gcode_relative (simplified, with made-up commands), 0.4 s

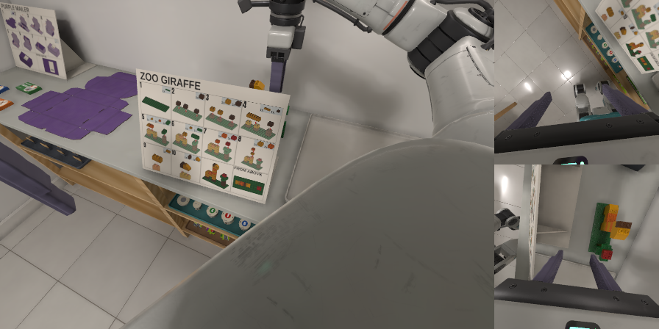R 459 -395 213, -1 -1 -100, 61 -79 0, 67. L 346 138 295, 0 0 -100, 0 -100 0, 128. Base. Head -37 52. Camera 130 -46 499, 49 -37 -78, -60 -80 0

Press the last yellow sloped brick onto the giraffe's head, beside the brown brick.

M2
